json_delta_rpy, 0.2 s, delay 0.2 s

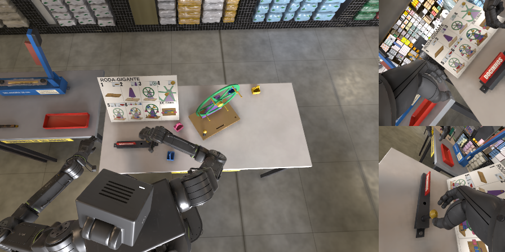R 442 -82 107, 0 0 -100, 76 64 0, 31, tips 12 17 104, 20 61 105, 6 61 105, -8 34 55, -18 32 50. L 497 179 161, 37 -10 -93, -78 51 -36, 28, tips 13 -19 104, 20 -59 105, 5 -60 105, -8 -34 55, -18 -32 50. Base. Camera 33 -164 1228, 33 -14 -93, -38 -93 1

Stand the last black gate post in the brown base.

{"right": {"position": {"x": 0.2, "y": -0.3, "z": -1.5}, "grip": 0.38}, "left": {"grip": 0.34}}
